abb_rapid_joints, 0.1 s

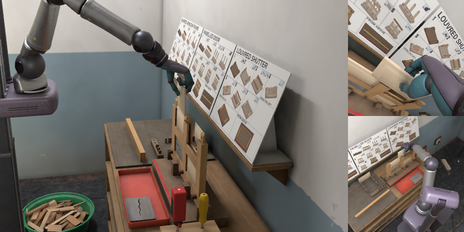R joints 48 33 17 86 29 23 -59, 601 -306 1201, 14 -11 -98, 99 -5 15, 9, tips 16 36 124, 21 61 124, 3 60 123, -10 40 66, -21 40 59. Torso joints 840. Camera 156 -1708 1653, 27 90 -35, 96 -28 3
MoveAbsJ [48.4,32.6,16.9,86.1,28.6,23.3,-58.5], vmax, fine, tool0;
g_MoveTo 9.5;
Set_thumb [15.9,36.3,123.9];
Set_index [21.5,61.2,124.0];
Set_middle [3.3,60.3,122.9];
Set_ring [-9.7,40.3,66.3];
Set_little [-21.1,39.6,59.3];
Set_torso [839.8];

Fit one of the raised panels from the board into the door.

MoveAbsJ [53.2,39.5,18.2,73.9,28.3,30.9,-63.5], vmax, fine, tool0;
g_MoveTo 0.0;
Set_thumb [16.7,49.9,119.5];
Set_index [21.1,54.7,122.0];
Set_middle [3.9,54.2,120.1];
Set_ring [-9.8,39.5,65.9];
Set_little [-20.9,39.6,59.3];
